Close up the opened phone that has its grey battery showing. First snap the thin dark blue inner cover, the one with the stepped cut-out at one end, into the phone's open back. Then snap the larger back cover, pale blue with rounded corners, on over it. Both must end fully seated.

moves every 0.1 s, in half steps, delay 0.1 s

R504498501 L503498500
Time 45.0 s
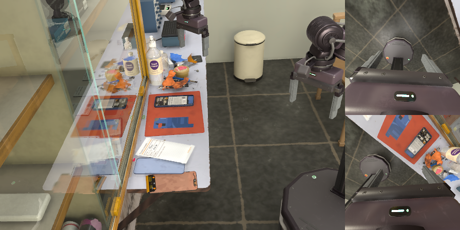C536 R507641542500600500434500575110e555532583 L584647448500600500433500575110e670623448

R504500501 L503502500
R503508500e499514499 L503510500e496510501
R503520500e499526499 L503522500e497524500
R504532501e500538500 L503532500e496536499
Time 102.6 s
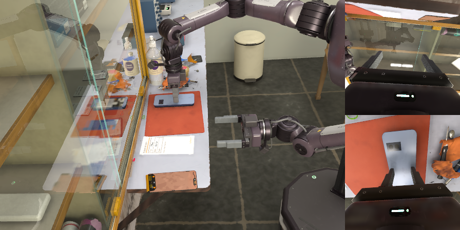C536 R487697552499600501504499600046e552614582 L519675466400500504496500400110e625633408

hold
R499498501
R490498501
R489502500
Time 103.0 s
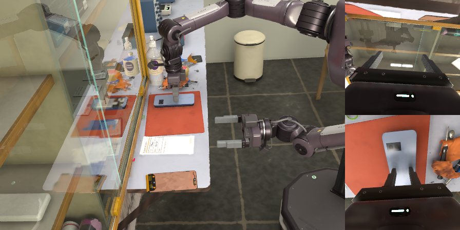C536 R486698552499600501504500600034e552614582 L519675466400500504496500400110e625633408

R492508500
R497512500
R501512501
R501518501
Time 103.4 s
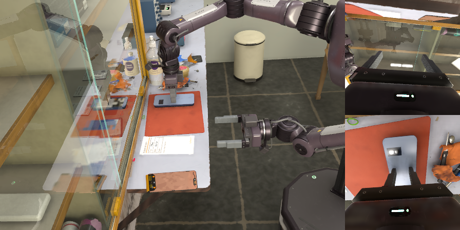C536 R484699552500600501504499600034e550613580 L519675465400500504496500400110e625633408

R501524501
R503530503
R503534503
R503536503
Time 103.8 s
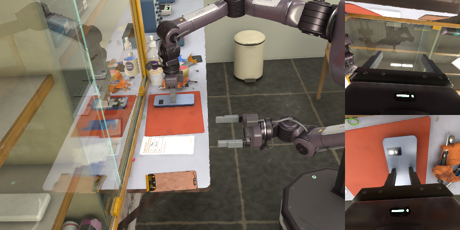C536 R484699552499600500504500600034e550613579 L520675465400500504496500400110e625633408

R503536503
hold
hold
R503524503
R503514503
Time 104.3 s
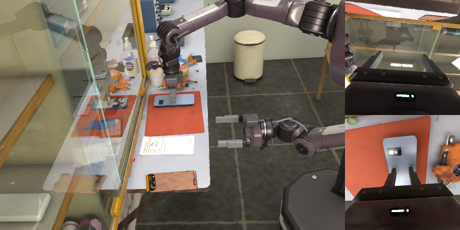C536 R484699552499600500504500600034e549613579 L520675465400500504496500400110e625634408

R503502500
R503494500
R503492500
hold
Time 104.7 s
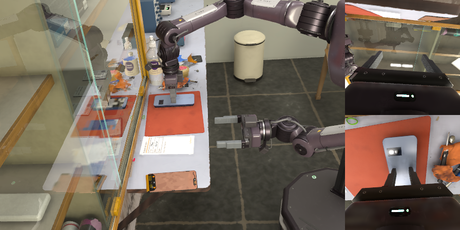C536 R484699552500600501504499600034e550613579 L519676465400500504496500400110e625634408

hold
L504498499
R503496500
hold
